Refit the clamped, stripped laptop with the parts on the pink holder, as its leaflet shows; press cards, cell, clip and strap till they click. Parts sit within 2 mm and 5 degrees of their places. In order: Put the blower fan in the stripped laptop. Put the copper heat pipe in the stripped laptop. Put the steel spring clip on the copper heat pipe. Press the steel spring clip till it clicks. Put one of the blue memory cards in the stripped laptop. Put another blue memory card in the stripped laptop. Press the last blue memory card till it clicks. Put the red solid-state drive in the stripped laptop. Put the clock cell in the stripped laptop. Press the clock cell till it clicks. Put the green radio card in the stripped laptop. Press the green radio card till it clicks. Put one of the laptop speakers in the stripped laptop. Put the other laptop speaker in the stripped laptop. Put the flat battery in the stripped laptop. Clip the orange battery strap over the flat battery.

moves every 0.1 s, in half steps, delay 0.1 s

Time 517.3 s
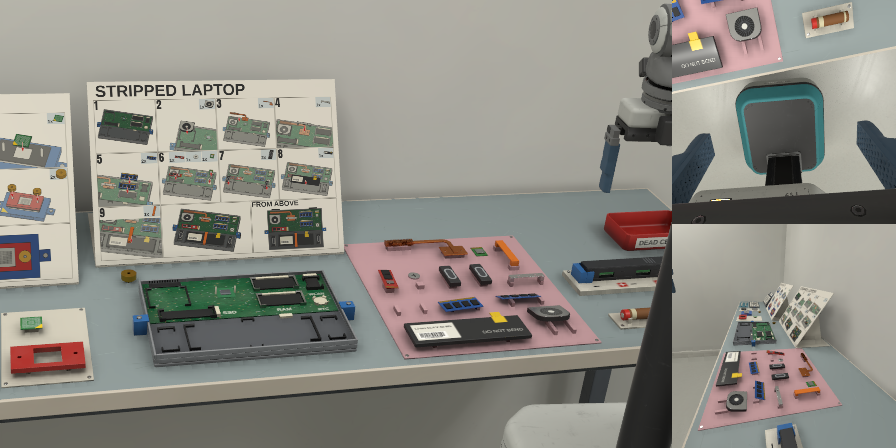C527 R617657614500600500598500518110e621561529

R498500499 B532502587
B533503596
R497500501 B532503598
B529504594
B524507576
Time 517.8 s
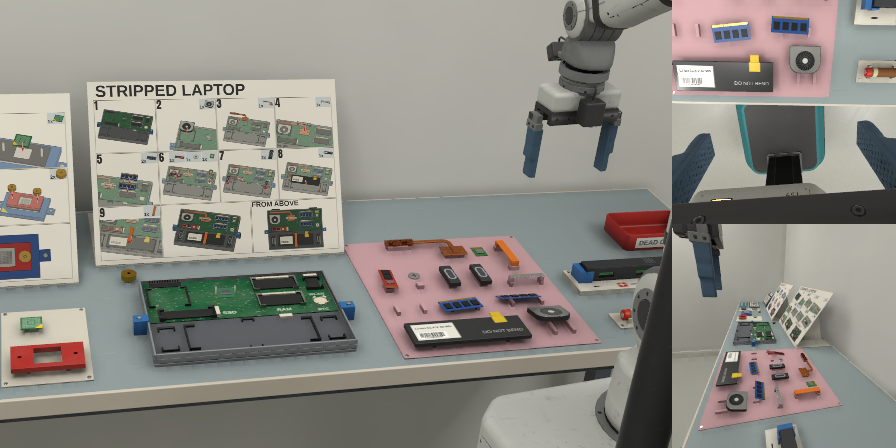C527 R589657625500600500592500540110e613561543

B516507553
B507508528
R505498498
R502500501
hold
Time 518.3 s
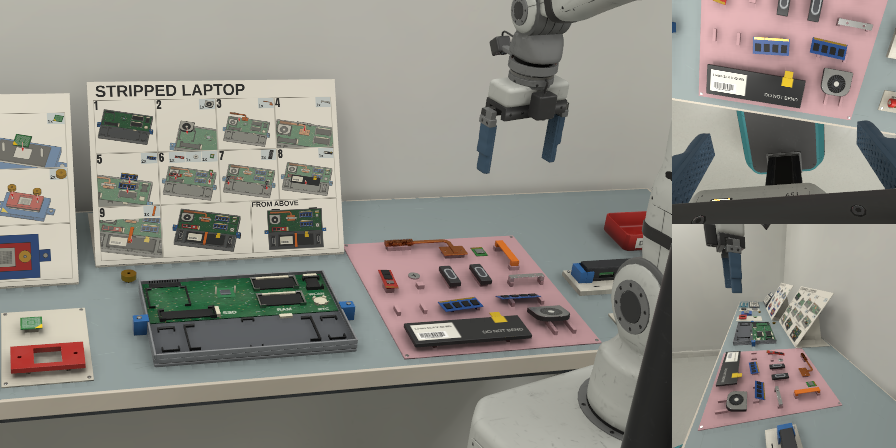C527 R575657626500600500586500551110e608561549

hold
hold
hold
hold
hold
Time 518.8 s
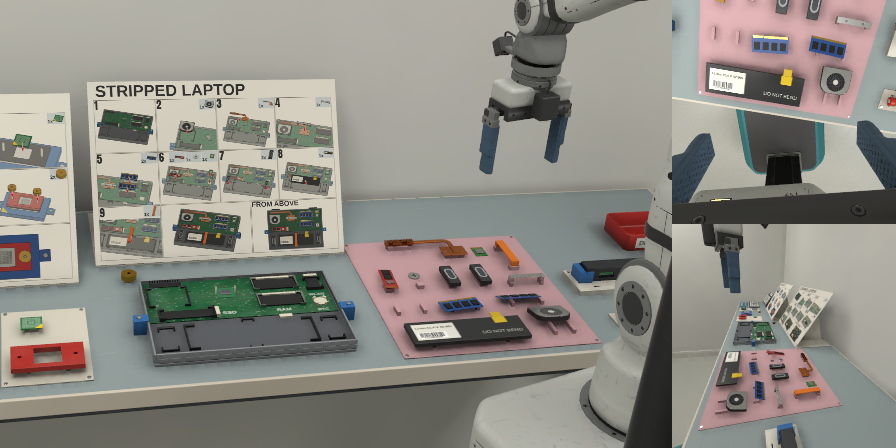C527 R576657626500600500586500551110e608561548

R509514503498484499460 B500500500
R523530508494466498460
R534546512492448499460
R537556517489438501460
R538562517487434500465
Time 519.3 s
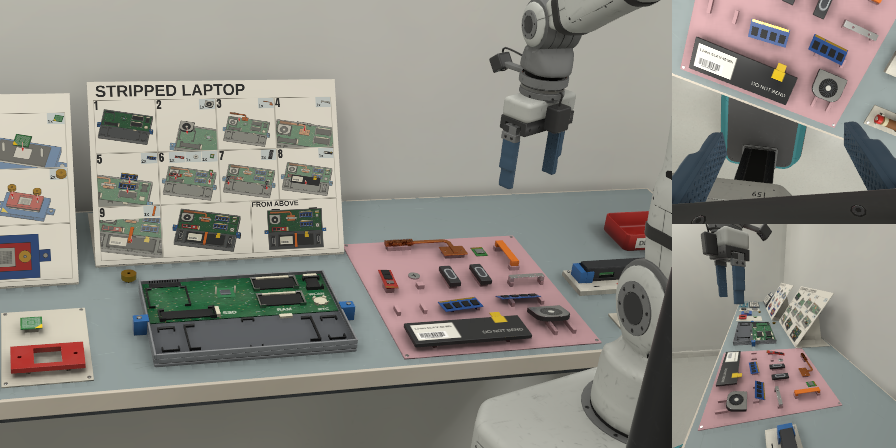C527 R581664627501600496569502572086e608561552

R540564514489432501500
R542578514489436502500
R543592517490442503500
R542602519490446503500
R539604516490446505500
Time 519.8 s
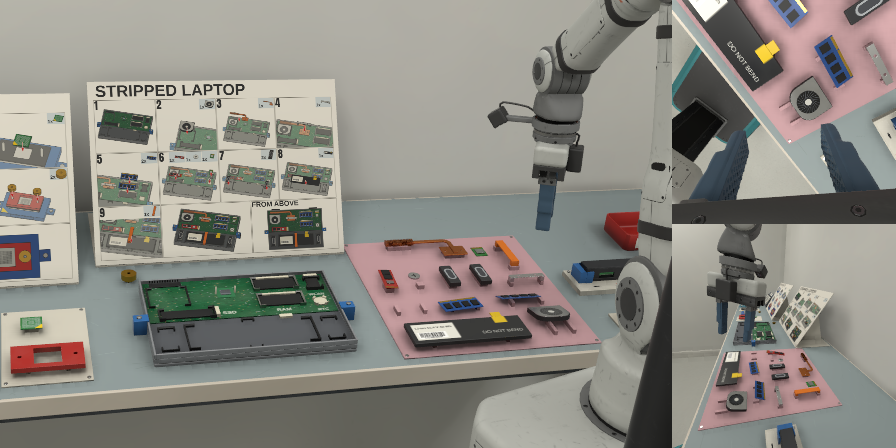C527 R591685632504599487520512597055e605565570

R536606512490448505500
R532600511490452505500
R525580508492460504500
R519554507496472505500
R509526503499486502500
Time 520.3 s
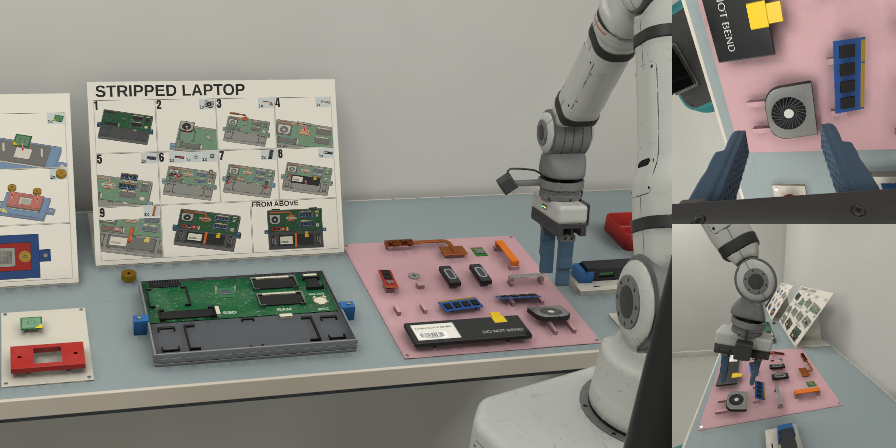C527 R599709635507598480478521595055e603575593

R504508501500496500500
hold
hold
R499518497500500500500
R498538495498498499500
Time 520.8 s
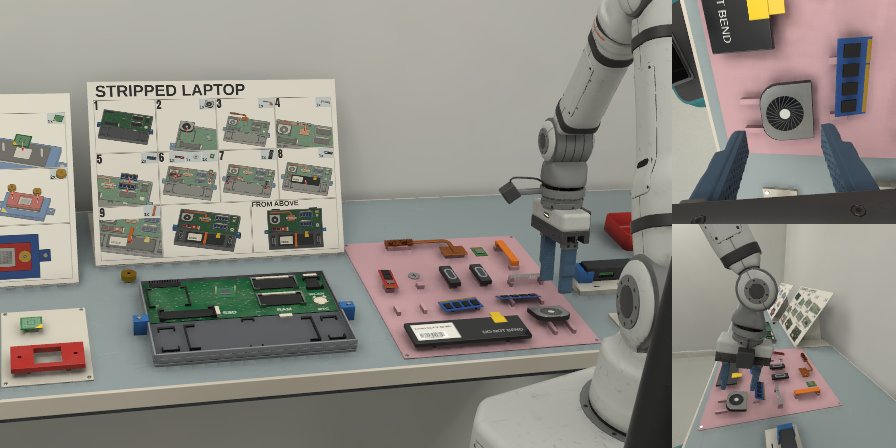C527 R600711636507598480474521594055e604577596

R498546495
R499540496499500497500
R501532492
R500524494500500500500
R501514496
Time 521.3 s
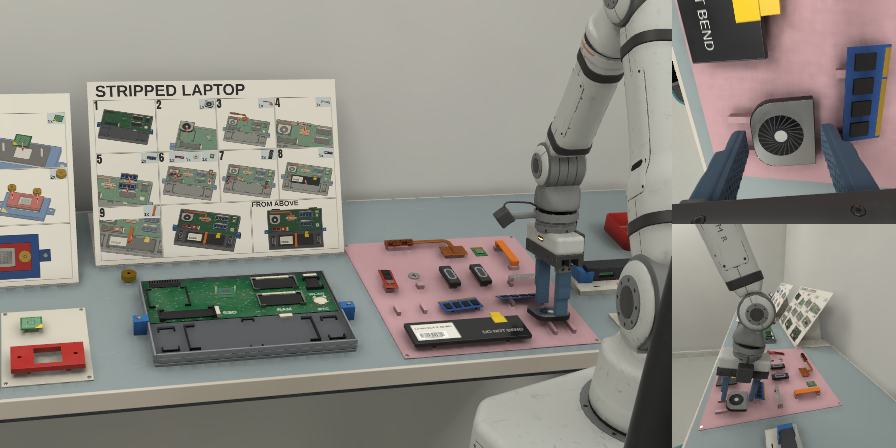C527 R600722634508597479474523594055e602583603

hold
hold
R500498500500500500460
R500498500500500500460
R500500500500500500460
R500500500500500500460
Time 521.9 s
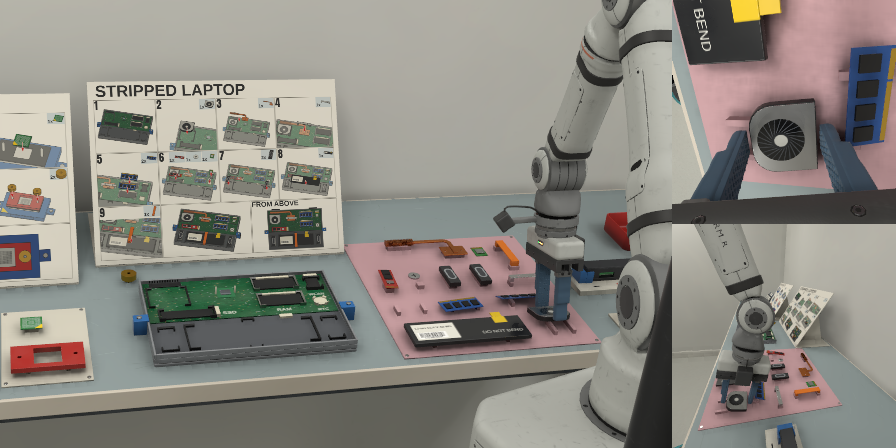C527 R600723634508597479474523594050e602584604

R500500500500500500490
R500500500500500500490
R500500500500500500490
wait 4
R500474500
R493450502
R464440500502500501500
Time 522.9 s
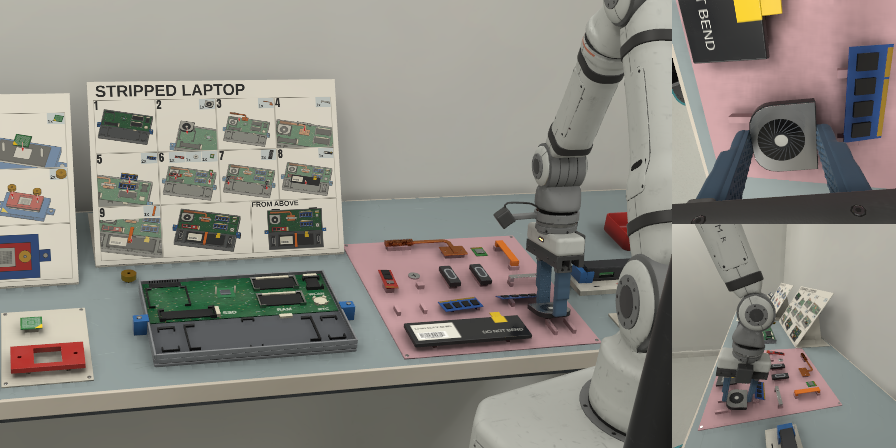C527 R600719634508597479474523594049e602583603

R431450497
R405468493504500501500
R395484491
R391490490505500504500
R389494489505500504500
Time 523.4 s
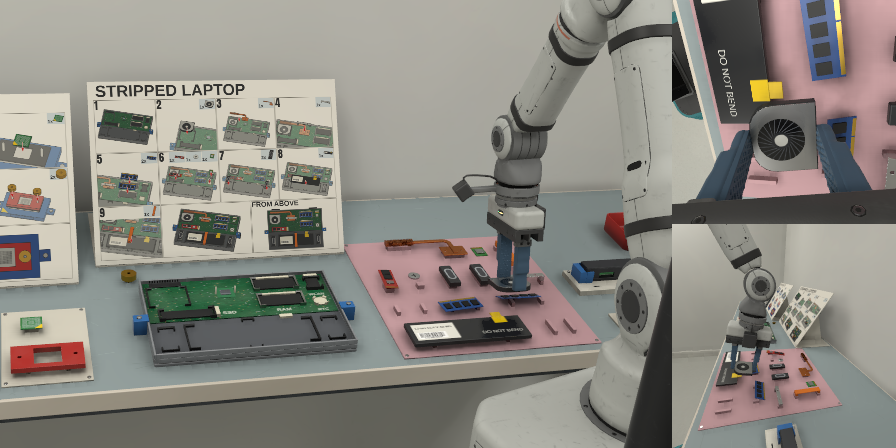C527 R579710633507598481474520594049e594577594

R388494489505500504500
R388494489504500501500
R389494491504500501500
R389494489505500504500
R389496489505500504500
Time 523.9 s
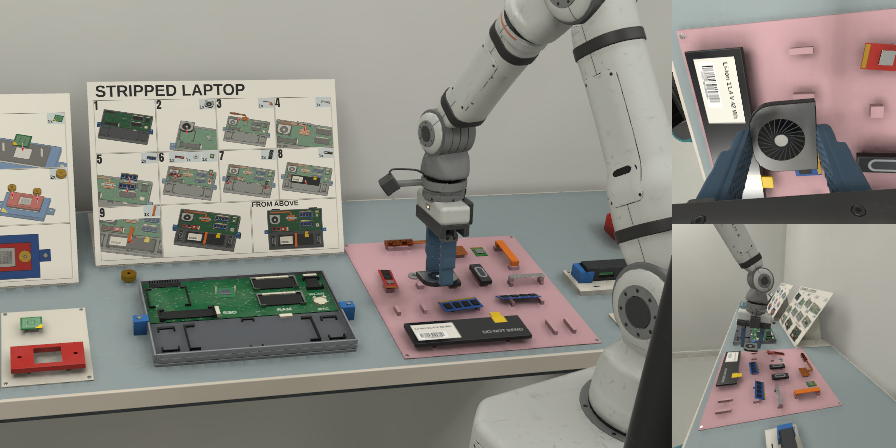C527 R550708630506599486473515595049e580579590

R389498489505500504500
R389500491
R389502489503500503500
R389502489506500502500
R389502489506500502500
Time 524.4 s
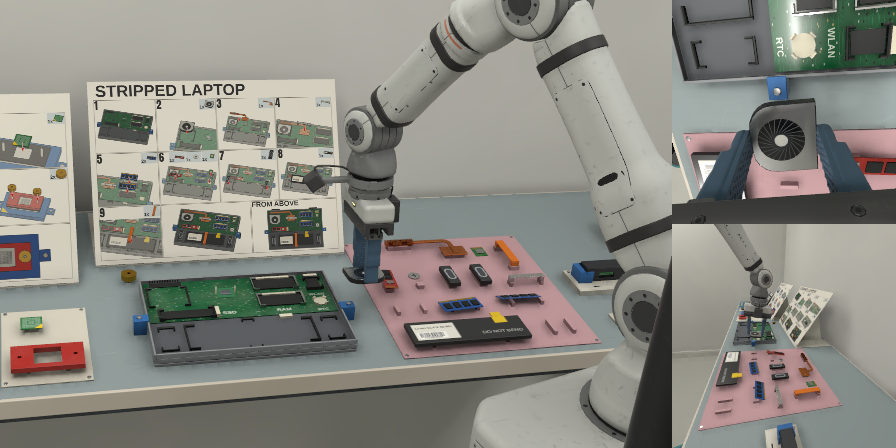C527 R518708627504599490473510596049e564586587

R389504489505500504500
R391506492505500504500
R391508490
R389508489506500502500
R389510489
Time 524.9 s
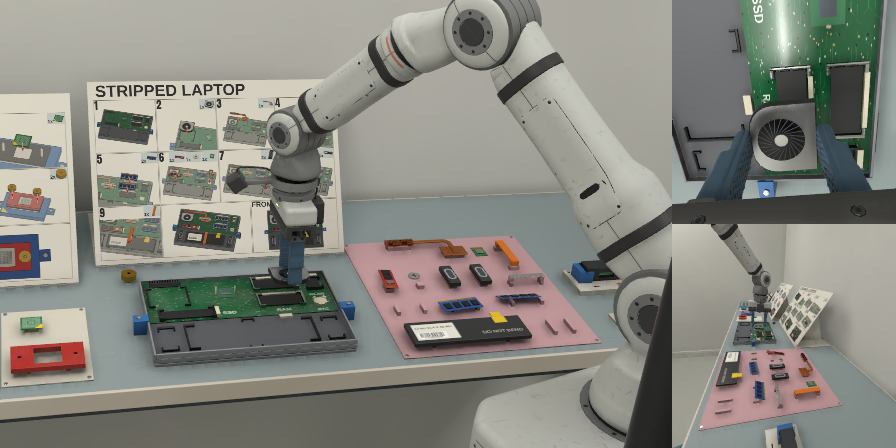C527 R493709625503600494473507596049e552594586

R391508490505500504500
R391510490505500504500
R391510490505500504500
R393514491
R401518491503500503500
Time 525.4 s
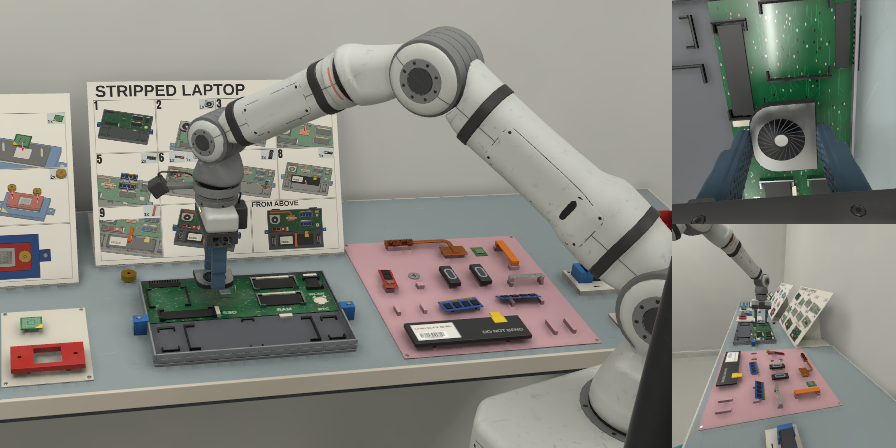C527 R464712622501600498473502596049e536609584

R424524493504500501500
R453526494
R480518497
R494506500
hold
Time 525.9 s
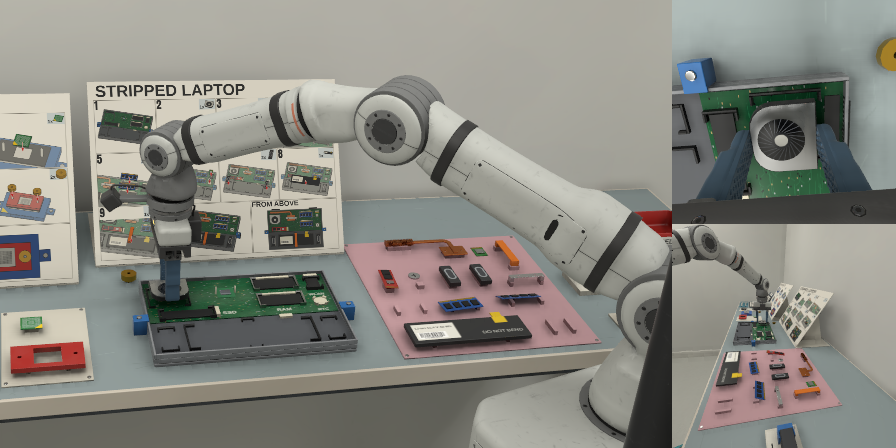C527 R450717621501600500473500596049e527626583

hold
R499504504
R498510506
R499518504
R499518502
R500512500
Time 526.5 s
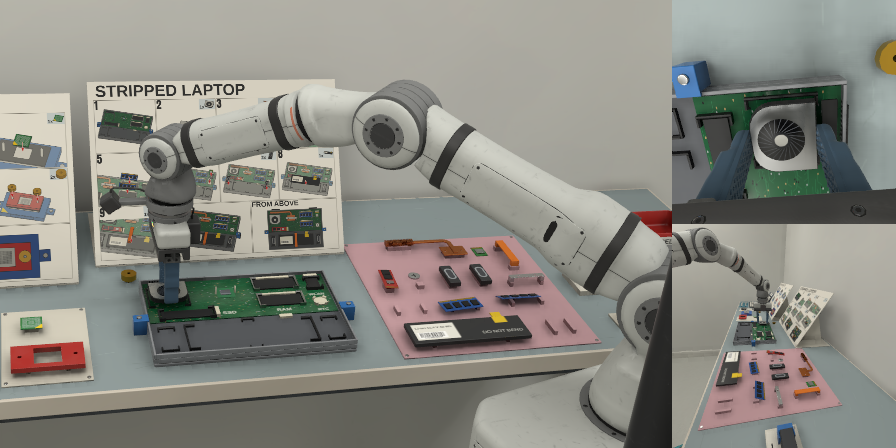C527 R449719622501600500473500596049e526628583

hold
hold
R500502500500502500510
R500500500502502501506
hold
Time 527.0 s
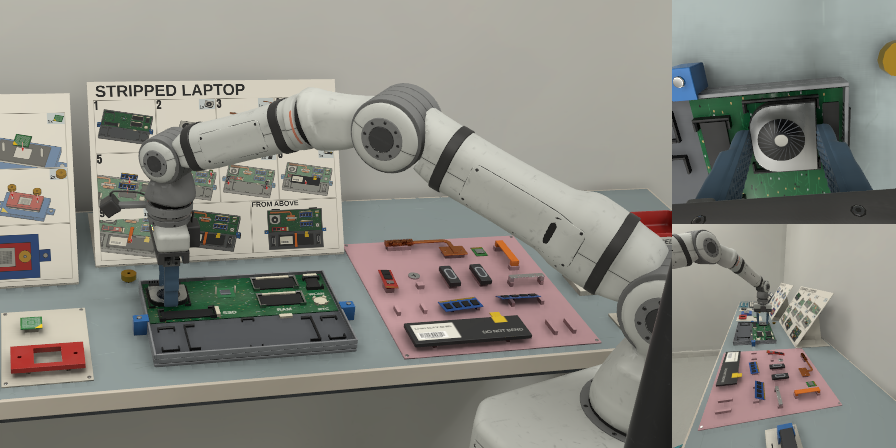C527 R449720622501600500473501596054e526629583

hold
hold
R500494500
R504474501
R513452506500502500497
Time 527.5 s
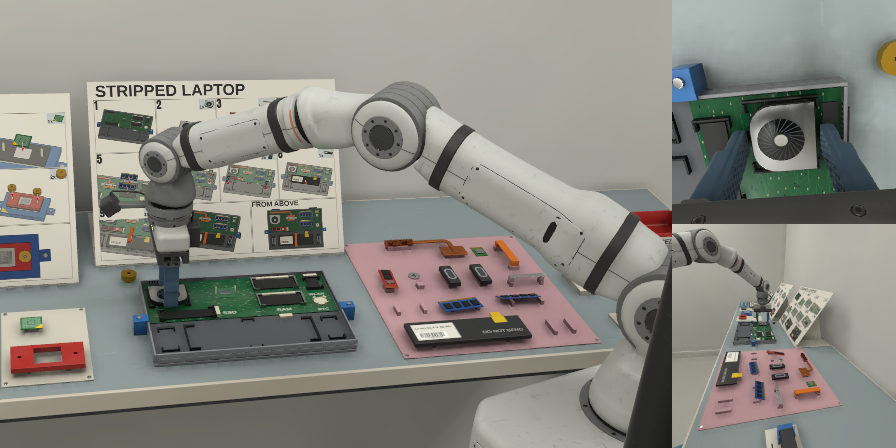C527 R449719622501600501473500596055e526628583

R538450519499514502500
R567464534500526500500
R586478545498534499500
R595486550498538499500
R597490550500538500500
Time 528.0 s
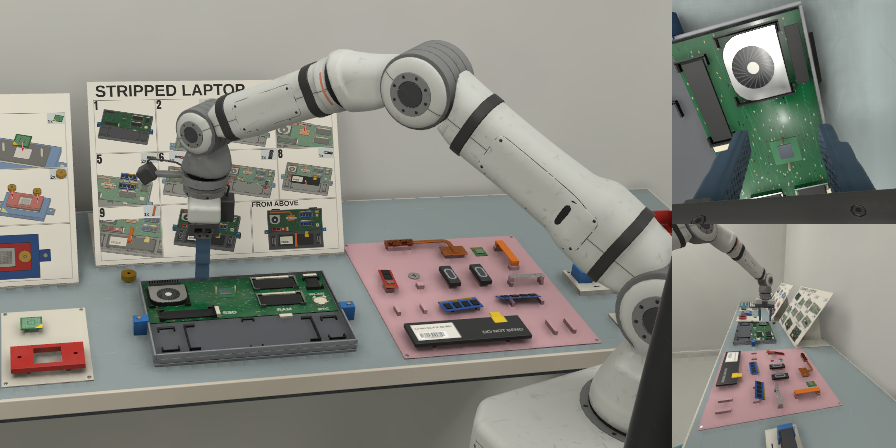C527 R464710629500600500492500600052e534615586

R599492549500538500500
R598492548501538498500
R597494550501538498500
R597494550500538500500
R599496551500538500500
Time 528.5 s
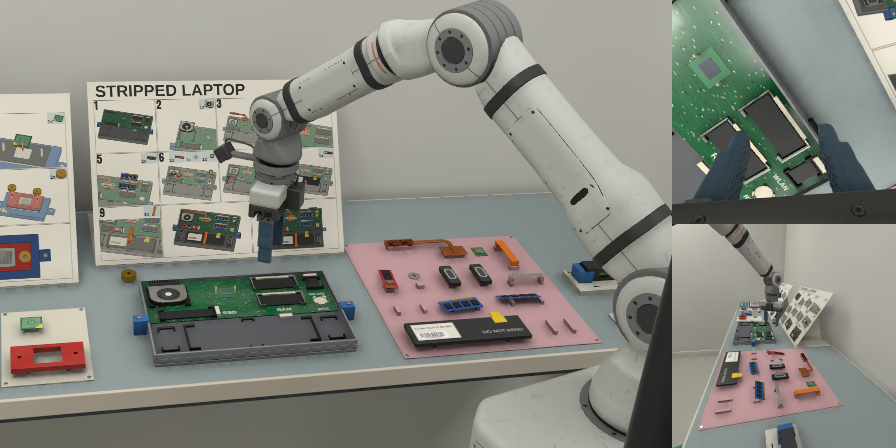C527 R489709642500600500527500596052e548602592

R599498549501538498500
R598500548501538498500
R597502550500538500500
R599502551500538500500
R599504549500538500500
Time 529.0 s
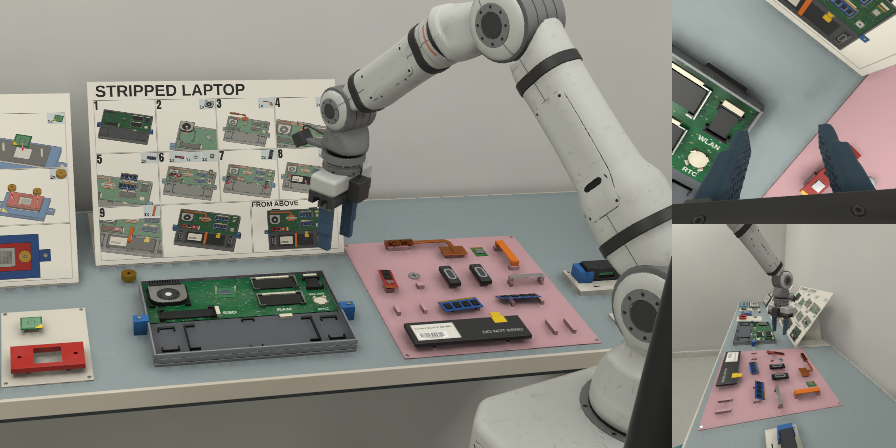C527 R515709655500600500558500581052e561595598

R598506548501538498500
R597508550501538498500
R597510550500538500500
R598510548500538500500
R599510549500538500500
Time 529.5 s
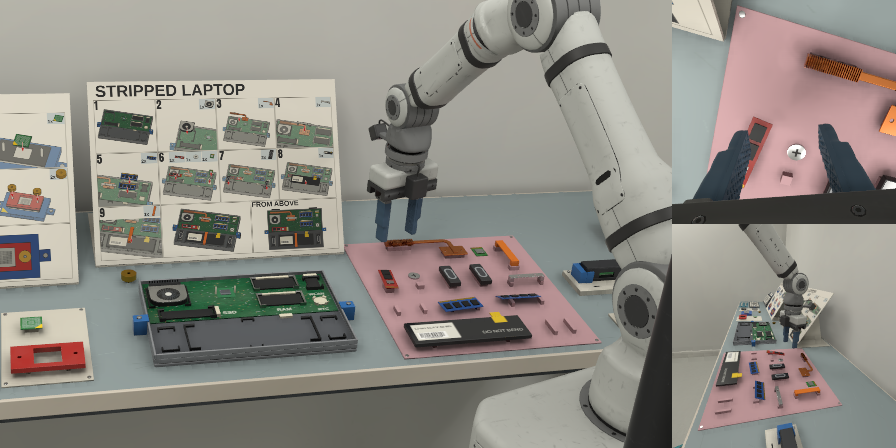C527 R540711668500600500582500557052e574593605

R598512548501538498500
R592510546501536498500
R572506537500528500500
R550504526500518500500
R525504513501510498500
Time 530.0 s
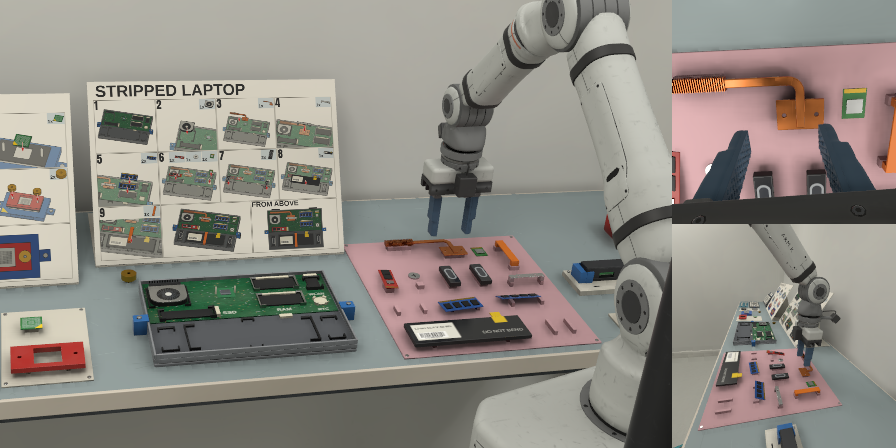C527 R564713680500600500596501528052e587595613

hold
R500500500
hold
R500502500
R500516500
R502530501
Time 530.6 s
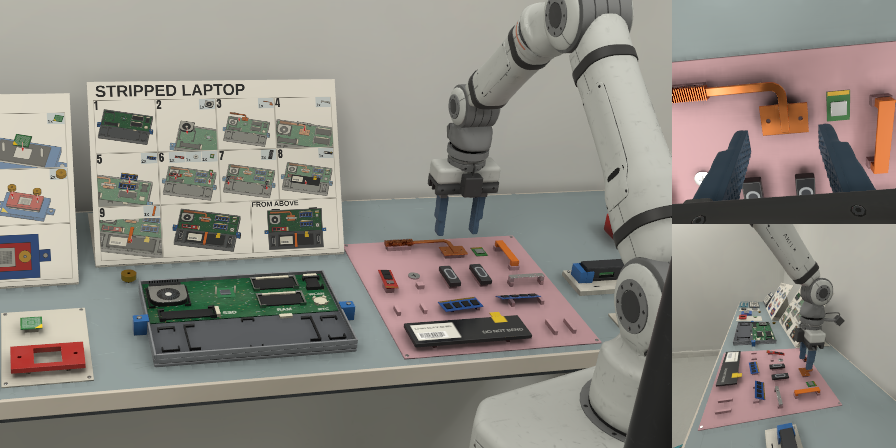C527 R565714681500600500596500527052e587596614

R502534501
R502530501
R501524498
R500520500
hold
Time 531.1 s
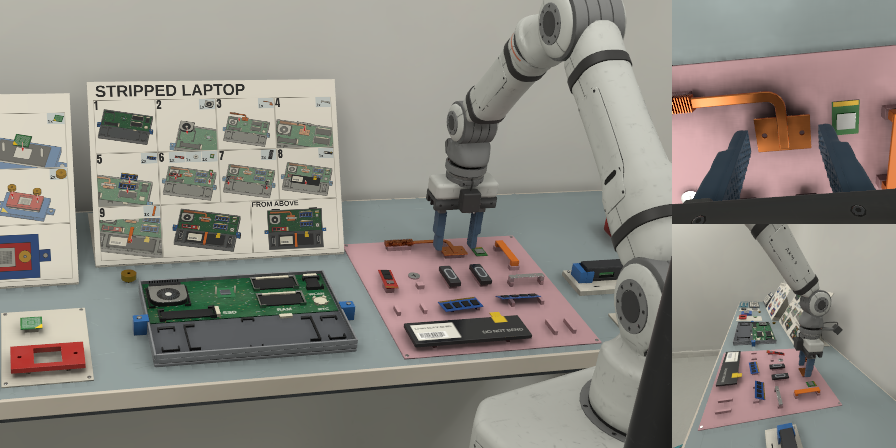C527 R565722681500600500596500527052e586600617

R500504500
hold
R501500498499498502460
R500500500499498502460
R500500500502500501460
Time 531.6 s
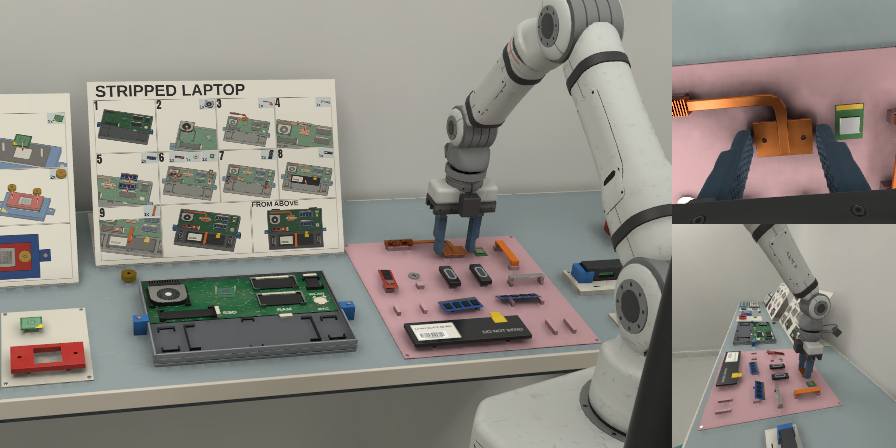C527 R565723681500600500596500528044e586601617

R500500500500500500490
R501500498500500500490
R502500501500500500490
hold
hold
hold
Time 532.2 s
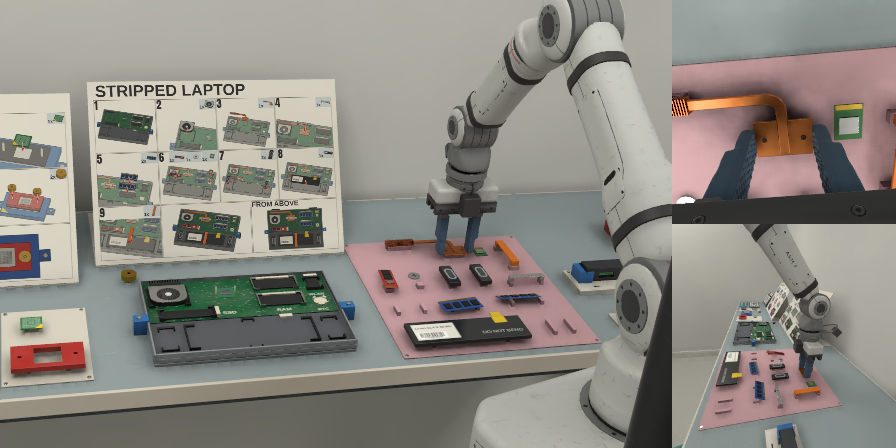C527 R565723681500600500596500528043e586601617

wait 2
R498474499
R489450494
R461444478
R430458459
R408474449
